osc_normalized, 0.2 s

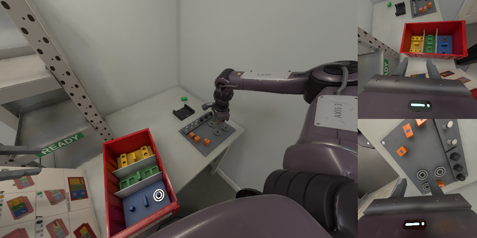R 471 -437 125, -2 -8 -100, 98 -21 -1, 57. L 423 259 336, 22 -60 -77, -97 -7 -23, 50. Base. Head -24 45. Camera 129 -34 645, 64 -29 -71, -41 -91 0

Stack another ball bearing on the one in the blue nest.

[0.041, -0.172, -0.104, -0.009, 0.002, -0.025, -0.04, 0.001, -0.004, 0.000, 0.000, 0.000, 0.000, 0.10, 0.000, 0.000, 0.000, 0.000, 0.000]
